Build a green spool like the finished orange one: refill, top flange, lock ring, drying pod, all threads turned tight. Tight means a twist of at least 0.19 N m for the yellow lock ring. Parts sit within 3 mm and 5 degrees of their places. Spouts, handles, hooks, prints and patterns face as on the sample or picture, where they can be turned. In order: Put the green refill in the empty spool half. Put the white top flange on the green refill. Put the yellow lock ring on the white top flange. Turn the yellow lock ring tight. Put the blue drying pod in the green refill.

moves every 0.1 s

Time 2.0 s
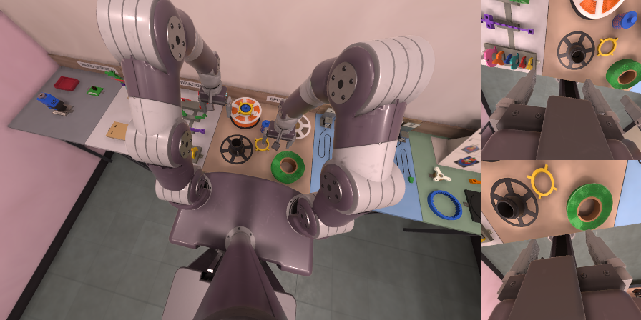C569 R539658330500600500598499480094e545542295 L475645360500600499598500481094e466538311

R500508500e500509500 L500508500e500509500
R500516499e500518499 L500516499e500518500
R500523498e500523500 L500523498e500523500
R500525499e499524503 L500524498e500523502
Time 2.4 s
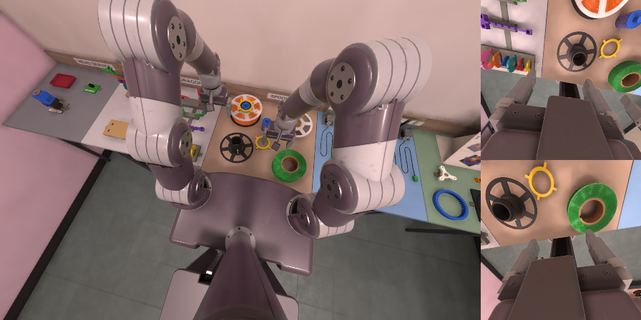C569 R539659330500600500598499480094e545541296 L475646359500600499598500481094e467537312

R500523499e500523503 L500523499e500522502
R500518499e500520499 L500518499e500520499
R500510499e501514495 L500510499e499515496
hold
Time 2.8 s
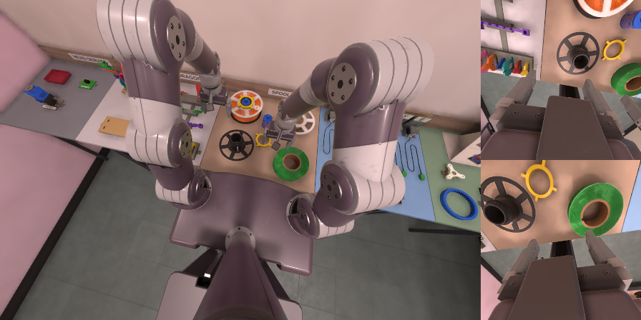C569 R539658330500600500598499480094e545541295 L475645359500600499598500481094e467537311

hold
hold
hold
R501500499500499500500 L501501499500501500500
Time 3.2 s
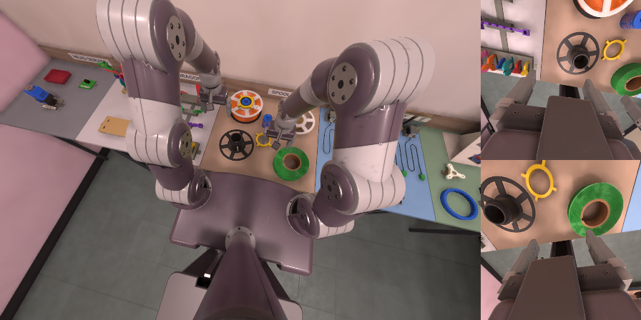C569 R539658330500600500598499480094e545542295 L475645359500600499598500480094e467538311

R505502496500496500500 L505502497500505500500
R511504492500492500500 L511503495500510500500
R522508487500485500500 L520507493500519500500
R531511482500478500500 L530511490500528500500
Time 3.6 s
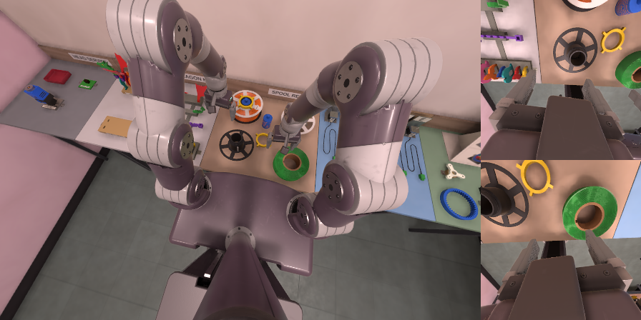C569 R545661327500600499600500497094e548542295 L481647358500600499592500461094e469539312

R539515478501471500500 L539514488500537500500
R545517475501466500500 L545516487501543500500
R548519473500464499500 L547518485500546499500
R547519472500465499500 L548518485500546499500
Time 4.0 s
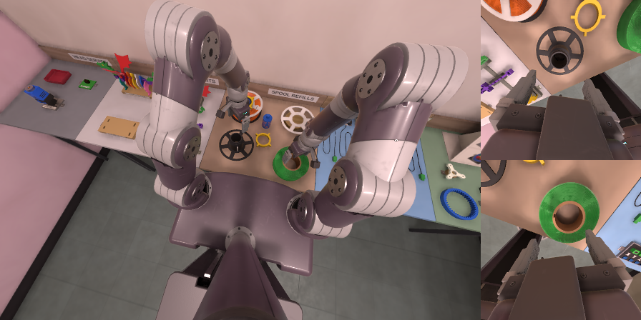C569 R563668317499600500590501544094e558544297 L499655352499600499552500415094e478542313

R545520473500469499500 L548519485500546499500
R543521475500474499500 L548519485500547499500
R536520479500481499500 L547518485500547499500
R528518484501488499500 L547518486500546499500
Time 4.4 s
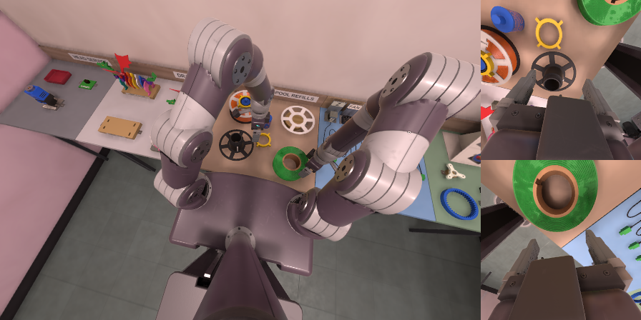C569 R579678307500600500570500571094e573550299 L519663347499600499486499401094e491548315

R519513489 L546519486500543499500
R511508494 L545520486500539499500
R505502498500500499500 L542522486500532498500
R501499499 L539523487500524498500
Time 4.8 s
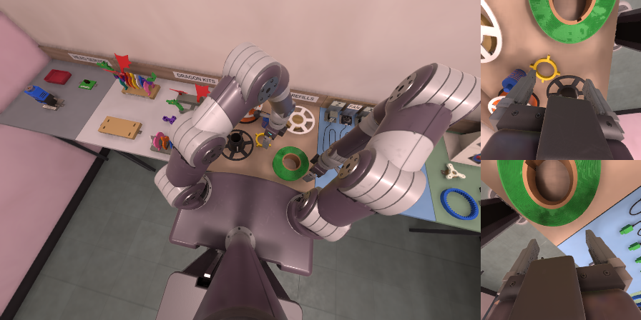C569 R584681305500600500568500573094e579555299 L535671342499600500442499418094e504557314

L532523490500514499500
L525520493501506499500
L517515495
L510510496
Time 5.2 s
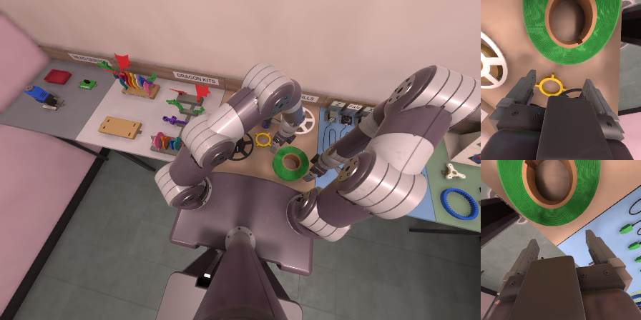C569 R584681305500600500568500573094e579555297 L547680339499600500432500427094e513566313

L504504498
hold
hold
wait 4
R498498500 L498499499
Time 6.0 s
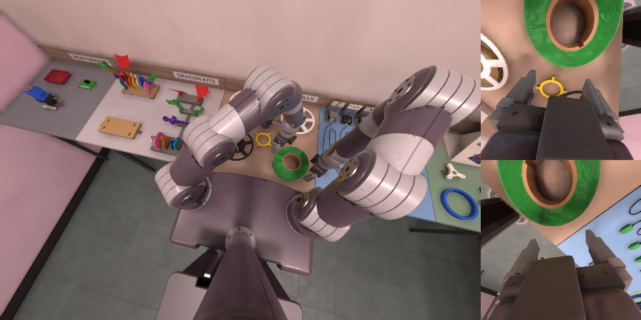C569 R584681305500600500568500573094e579555297 L548681339500600500432500427094e514567313

L498498499
hold
hold
hold
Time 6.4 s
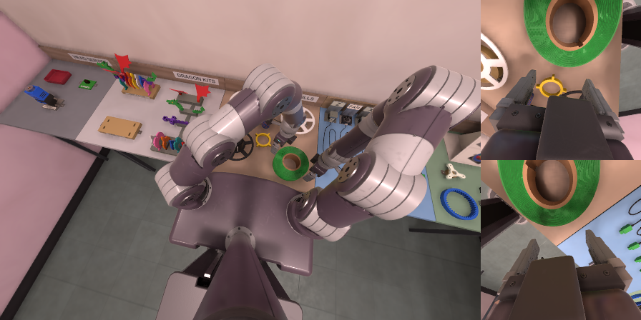C569 R584681305500600500568500573094e578554297 L548681338500600500432500427094e514567313

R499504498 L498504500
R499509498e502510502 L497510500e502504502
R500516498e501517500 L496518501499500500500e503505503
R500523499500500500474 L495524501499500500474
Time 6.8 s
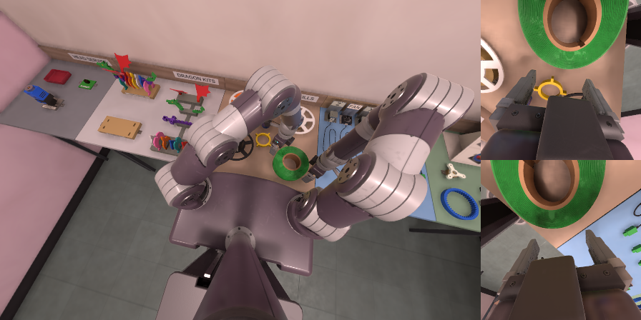C569 R584686305500600500568500573094e579558298 L547686339500600500432500427094e515569315

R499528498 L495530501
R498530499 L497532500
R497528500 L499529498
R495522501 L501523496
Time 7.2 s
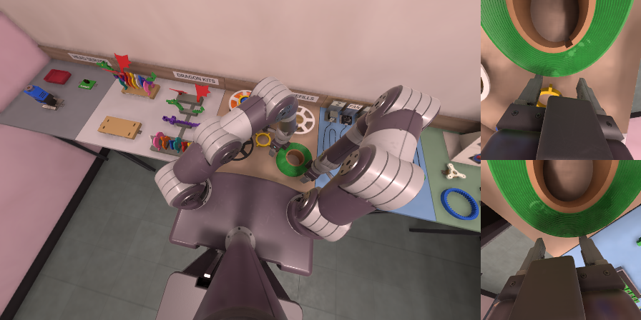C569 R584697305500600500568500573068e582570303 L546697339500600500432500426068e518579318

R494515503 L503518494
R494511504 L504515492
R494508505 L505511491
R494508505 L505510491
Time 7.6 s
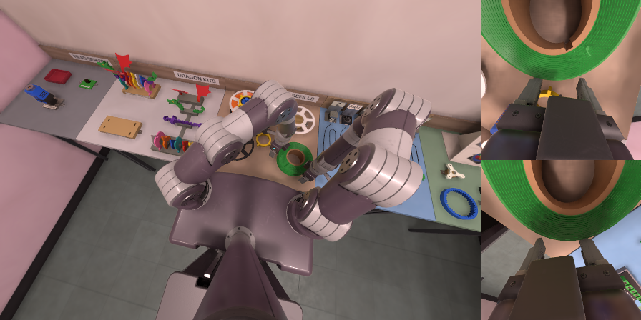C568 R584699306502600502571498570069e584573306 L548700340502600502435502424068e520582319

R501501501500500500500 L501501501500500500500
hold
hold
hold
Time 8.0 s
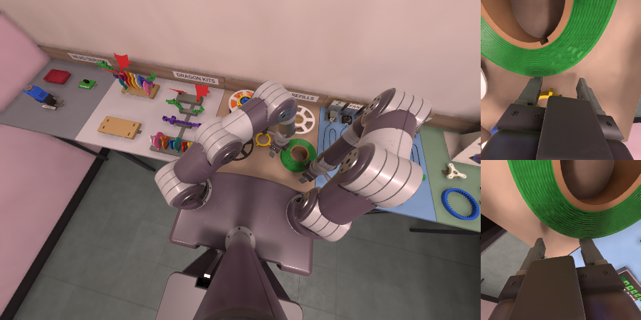C569 R584700305502600502572497569068e582573304 L547700340502600502436503423068e518581318

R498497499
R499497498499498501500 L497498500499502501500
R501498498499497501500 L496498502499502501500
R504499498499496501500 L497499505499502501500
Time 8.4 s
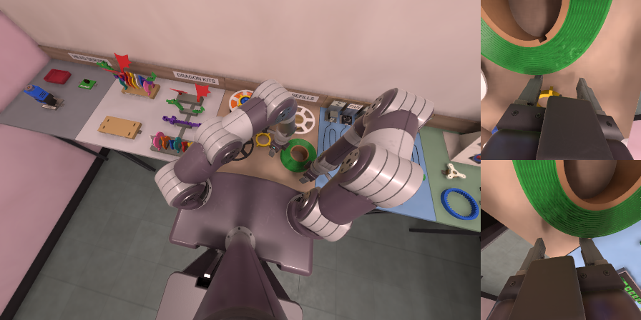C569 R584699305501600501570499571068e583573304 L547700340501600501434501425068e519581319

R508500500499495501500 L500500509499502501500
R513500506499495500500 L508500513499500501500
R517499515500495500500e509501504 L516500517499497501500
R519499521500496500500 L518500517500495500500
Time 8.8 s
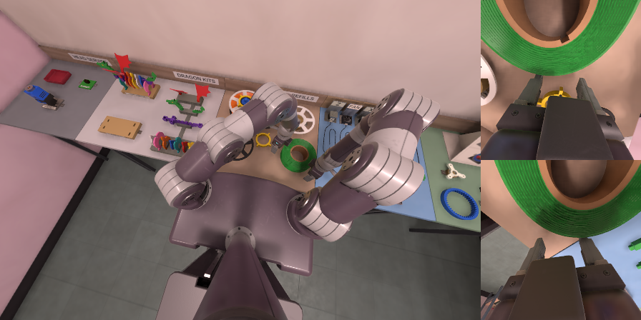C569 R590700308500600500565500576068e587573304 L550700346499600499434499425068e519586321

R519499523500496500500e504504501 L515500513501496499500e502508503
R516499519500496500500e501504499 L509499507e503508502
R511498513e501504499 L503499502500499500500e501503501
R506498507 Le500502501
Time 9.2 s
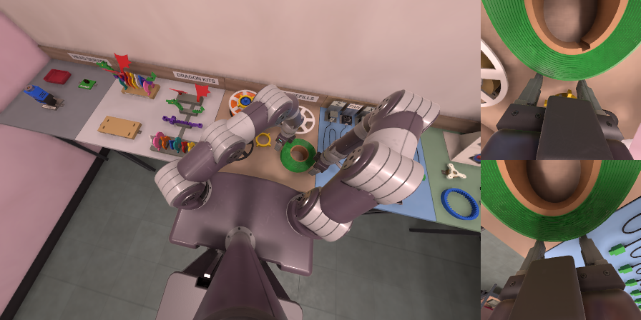C569 R597700317499600499561501579068e588574304 L554700349499600499437499422068e520589322

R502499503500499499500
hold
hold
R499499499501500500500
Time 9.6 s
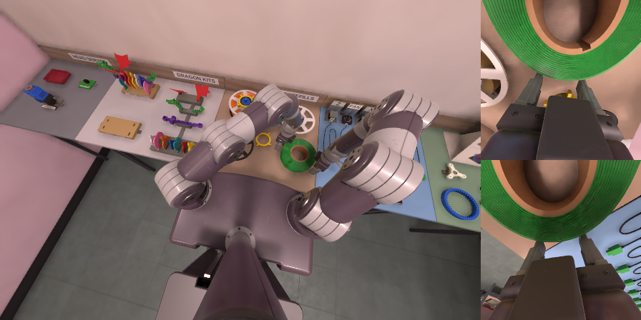C569 R597699317500600499560501580068e587574304 L554700349499600499437499422068e520589322

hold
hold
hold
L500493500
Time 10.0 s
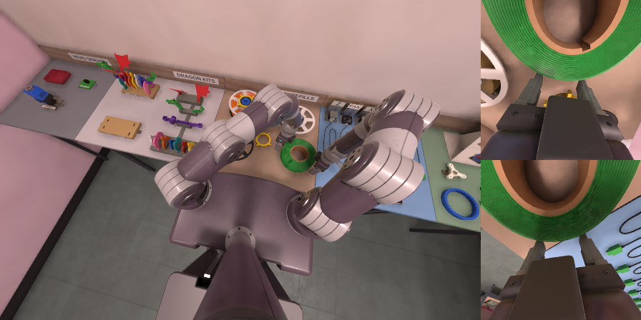C569 R597699317500600500560500580068e588574304 L554700349499600499437499422068e520589322

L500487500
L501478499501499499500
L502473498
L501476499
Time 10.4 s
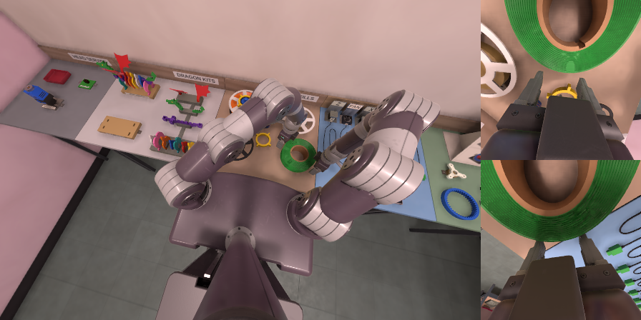C569 R597699317500600500560500580068e588574304 L555692349500600500438500422068e519582321

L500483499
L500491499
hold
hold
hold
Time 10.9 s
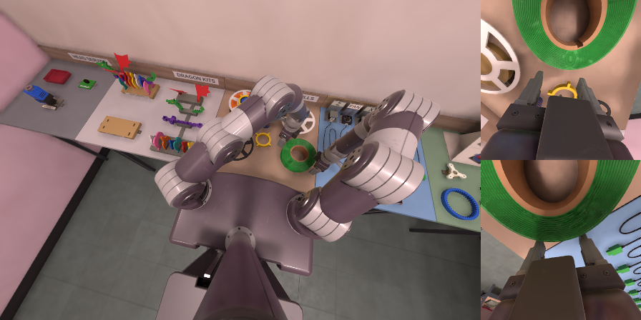C569 R597699317500600500560500580068e588574304 L556688349500600500438500422068e518579320

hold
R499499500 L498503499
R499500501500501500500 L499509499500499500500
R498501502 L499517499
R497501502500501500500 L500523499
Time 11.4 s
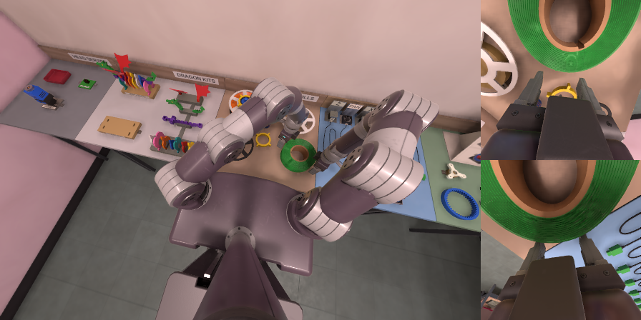C569 R597700317500600500561501579068e588575305 L556692349500600500439500421068e519582320

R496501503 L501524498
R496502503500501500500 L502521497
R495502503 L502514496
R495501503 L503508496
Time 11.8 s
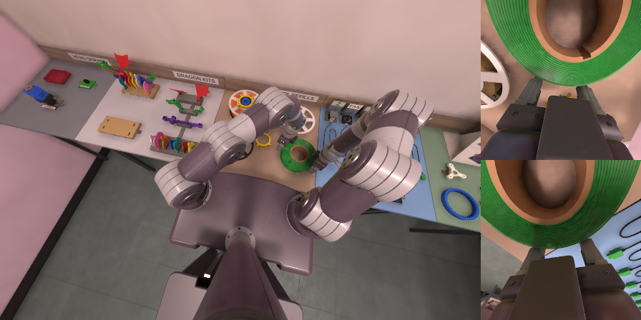C569 R596701319499600499562501579068e587576306 L556701349500600500439500421068e521590321

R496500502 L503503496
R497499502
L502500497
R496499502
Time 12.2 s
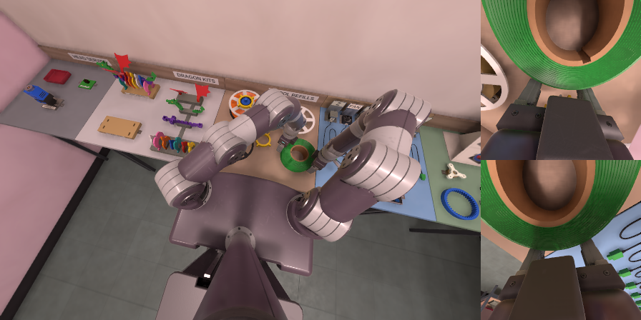C569 R595701319500600499562501579068e586576307 L557702348500600500439500421068e522591321

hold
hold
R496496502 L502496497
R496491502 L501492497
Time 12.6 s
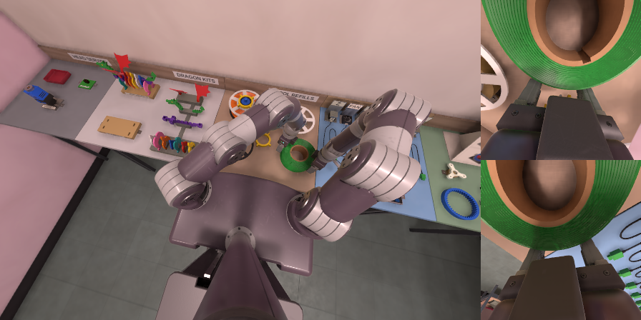C569 R595701319499600499562501578068e586576307 L557702348500600500439500421068e521590321

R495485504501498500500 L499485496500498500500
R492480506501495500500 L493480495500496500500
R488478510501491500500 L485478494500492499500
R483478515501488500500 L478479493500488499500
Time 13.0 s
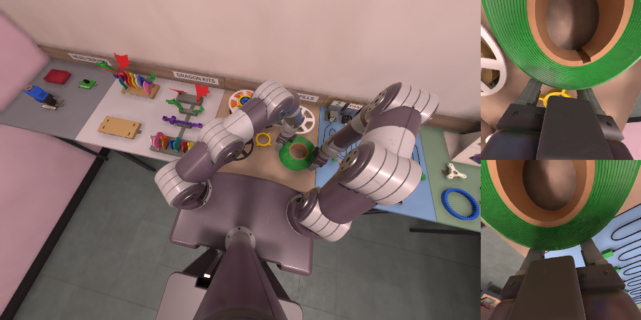C569 R592694322500600499555501584068e583570305 L552695347500600500446500416068e519583320

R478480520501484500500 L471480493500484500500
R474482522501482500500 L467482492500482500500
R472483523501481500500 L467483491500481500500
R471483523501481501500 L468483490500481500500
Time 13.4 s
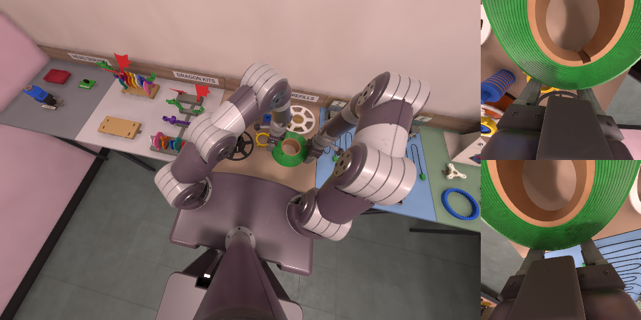C569 R584687330501600499530501595069e574565307 L537688344500600500471500404068e512571320

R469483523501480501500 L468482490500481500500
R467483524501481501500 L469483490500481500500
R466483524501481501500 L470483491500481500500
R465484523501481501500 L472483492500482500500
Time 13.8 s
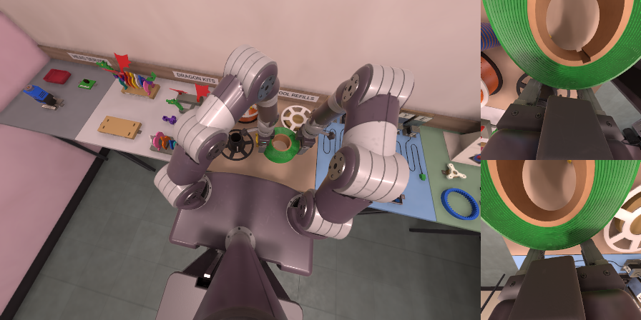C569 R572681340501600499502501600069e565562309 L523682340500600500500500400068e505562319

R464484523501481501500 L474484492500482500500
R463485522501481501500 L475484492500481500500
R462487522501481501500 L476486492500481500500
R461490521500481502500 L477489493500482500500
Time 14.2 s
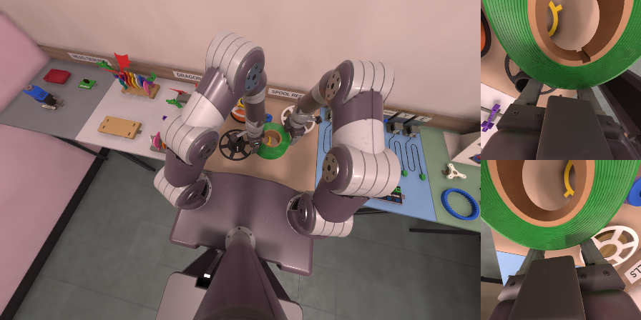C569 R558676349501600499473501596069e556561311 L512677336500600500528500404068e497555317

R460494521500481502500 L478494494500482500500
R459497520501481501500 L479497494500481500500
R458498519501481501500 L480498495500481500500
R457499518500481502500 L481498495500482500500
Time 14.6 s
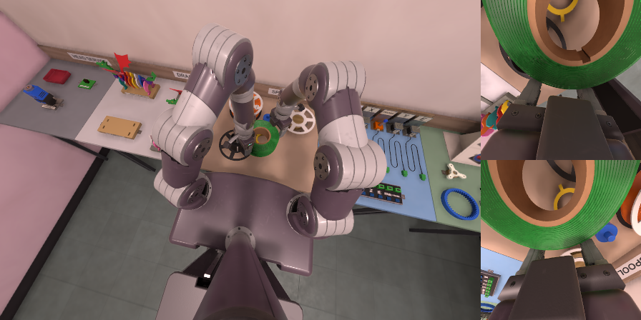C569 R543676359502600500447501585069e547564314 L502677333500600499554500416068e492552318

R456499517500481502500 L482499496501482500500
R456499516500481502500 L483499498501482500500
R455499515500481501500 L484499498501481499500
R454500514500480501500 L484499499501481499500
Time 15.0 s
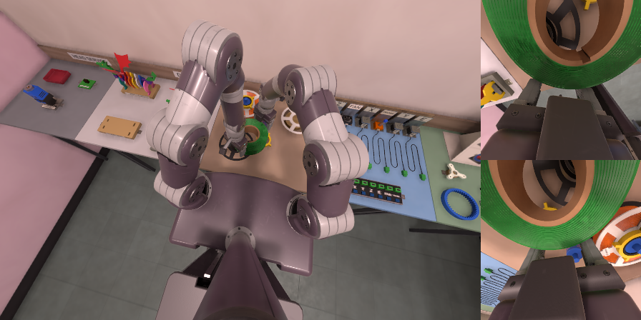C569 R526676367502600500425501566068e538569318 L493678330500600500576500435069e487551319

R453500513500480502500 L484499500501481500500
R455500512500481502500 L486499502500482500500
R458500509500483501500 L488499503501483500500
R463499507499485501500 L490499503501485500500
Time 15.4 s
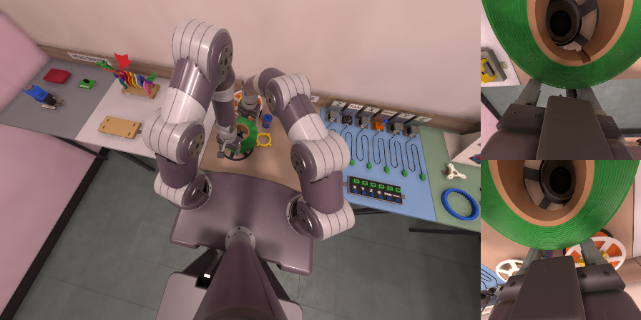C569 R509677373501600501410501545068e528577320 L487678329500600499590500457069e483551321

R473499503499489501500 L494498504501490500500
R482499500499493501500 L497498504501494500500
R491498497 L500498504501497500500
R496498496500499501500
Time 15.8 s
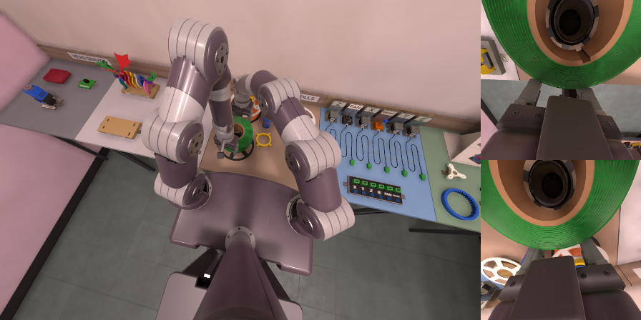C569 R503677375501600501407501536069e524581321 L485678329500600499594500465068e482551322

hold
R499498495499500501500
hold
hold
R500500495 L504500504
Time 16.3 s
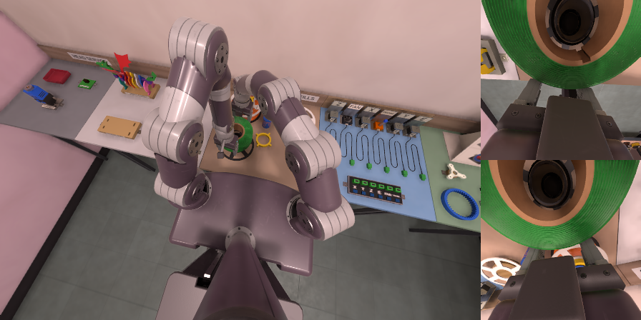C569 R502677375501600501407500536068e524581321 L484678330500600499594500465068e481552322

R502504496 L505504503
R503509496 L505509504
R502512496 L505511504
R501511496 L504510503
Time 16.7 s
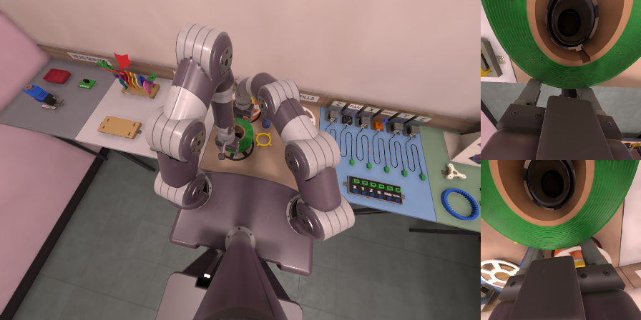C569 R503681375501600501407500536069e524584322 L485682330500600499594500465068e483555325

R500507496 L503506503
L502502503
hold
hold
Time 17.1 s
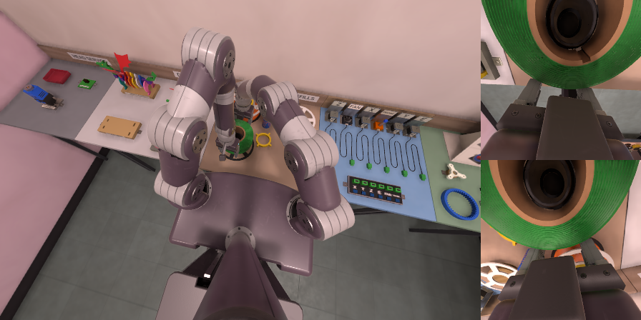C569 R503684375500600501407500536068e524585323 L485685330499600499594500465068e484558326

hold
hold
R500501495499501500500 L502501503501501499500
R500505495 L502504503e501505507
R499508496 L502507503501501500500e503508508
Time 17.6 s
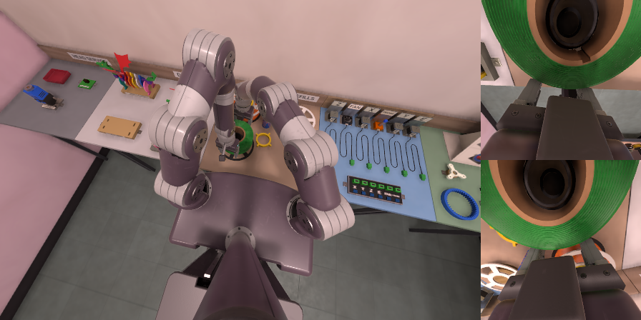C569 R504686375501600501407500537068e524586323 L485687330500600499594500465068e485559327

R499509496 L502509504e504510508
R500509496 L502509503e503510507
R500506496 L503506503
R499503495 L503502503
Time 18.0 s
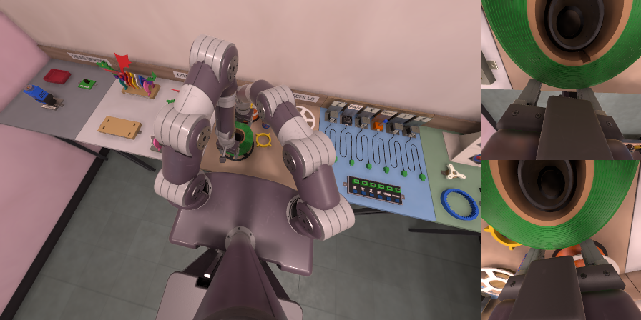C569 R504690375501600501407500537068e524590324 L485691330500600499593500464068e486564330

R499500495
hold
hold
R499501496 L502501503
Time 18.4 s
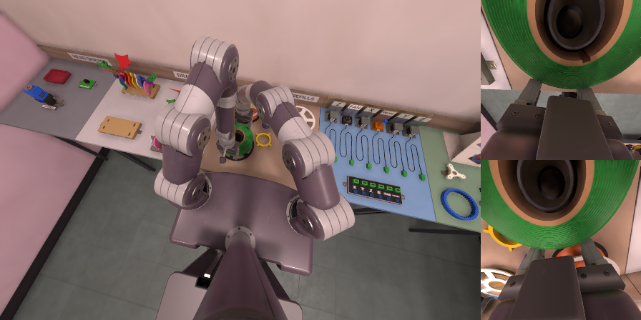C569 R503691375501600501407500537068e524590324 L485692330500600499594500465068e486564331

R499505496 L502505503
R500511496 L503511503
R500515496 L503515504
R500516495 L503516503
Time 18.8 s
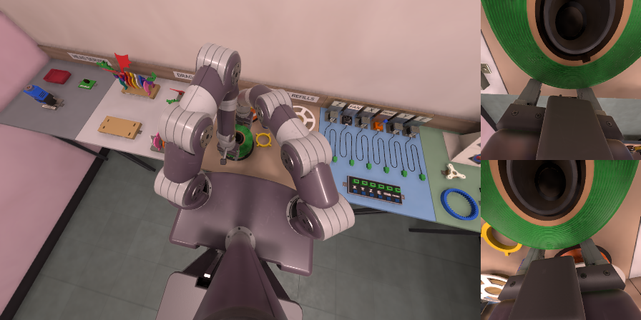C569 R504696375501600501407500537068e523594325 L485698330499600499593500464068e487569333

R499514495 L502513503
R499509495 L502509503
R499505496 L502504504
hold
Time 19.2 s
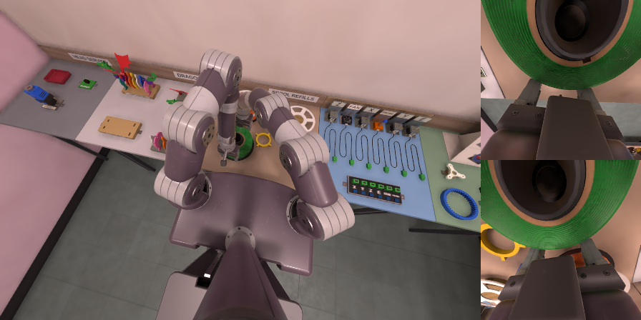C569 R503700376501600501407500537068e523598326 L485701330500600500593500464068e488574336

L503502503
hold
hold
R501502498500501500516 L501501501501501499515
R502502501 L500500498
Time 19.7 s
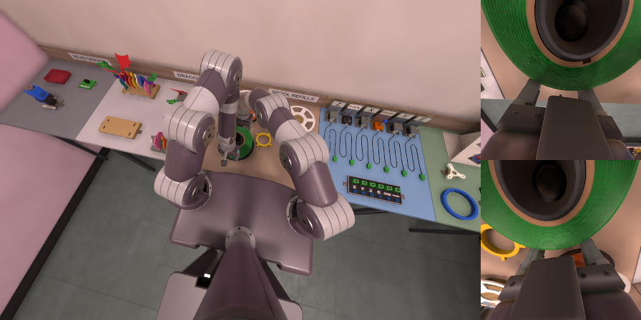C569 R504700375501600500407501537083e523598326 L486701331500600501593500464083e488574336

R502500503 L499500494
R501498502 L499498495500500500503
R501494500 L499493496
R501488499 L499486497499500501500
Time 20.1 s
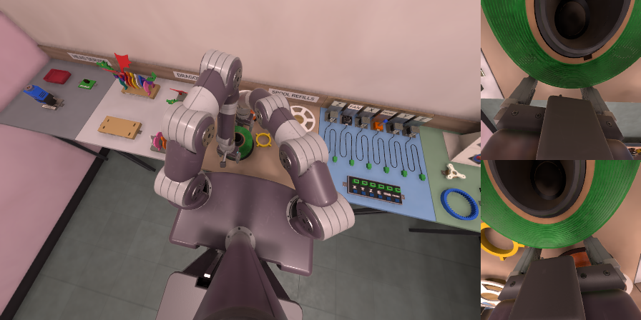C569 R504700376501600500407500537084e523599326 L485701329500600500593500464087e488573335

R500477499 L499477496496500502500
R500468499 L499471494492500504500
R503462499500501500500 L497466492486501507500
R507461499499504500500 L495464491481502509500
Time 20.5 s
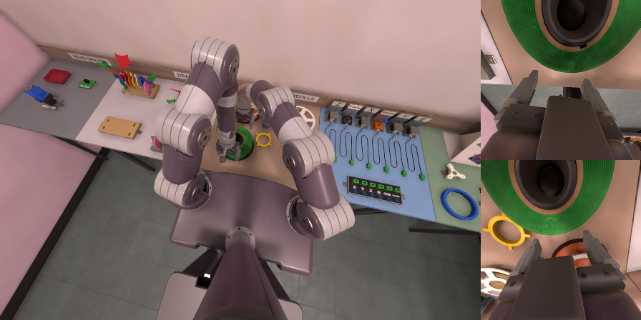C569 R504688376500600501407500538084e525589324 L484689327495599489593501464087e486562330

R519467500499514500500 L490467495481504508500
R532477500499524500500 L486474499485508504500
R547488499500534500500 L479481506494513497500
R555495499500541500495 L474486510503517490500
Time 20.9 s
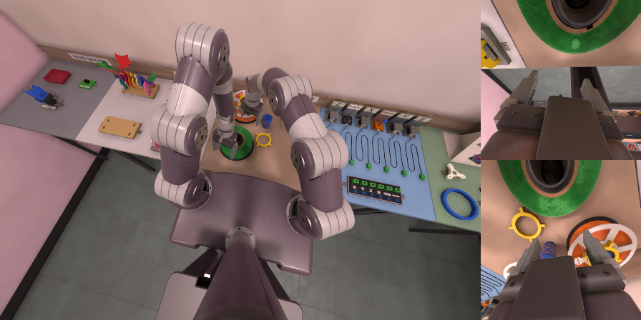C569 R517678376500600500424500565084e532579323 L478678327488595471588497453087e480555328

R556498499500542500500 L473489513509519485500
R552499498499539499500 L474491514512519483500
R550500499499537499492 L474492514513518484500
R549502499499536499500 L473492514513518484500
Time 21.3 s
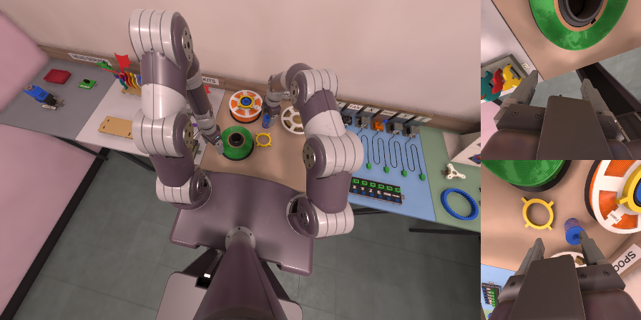C569 R539678376500600500473500596071e545576324 L467674333506599487570486430087e463549325

R548503499500535500493 L474492514513519484503
R553507499500539500500 L472492515514521482500
R558512499500543499492 L471490515515522481500
R561517500500545499500 L472490515515521482500
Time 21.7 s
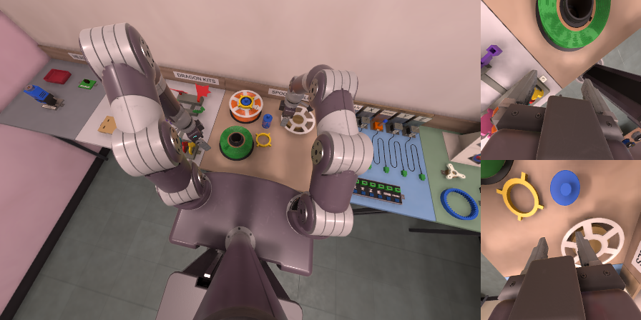C569 R558680377499600499521501598057e557578325 L457672339527596500548486413090e445551316

R561520500500545499493e520511504 L476491513514518484504e471514489
R557520500500542500500 L483493508509513489500
R554519499500539500485 L489495504506509493500
R541513499500530500500 L496497501
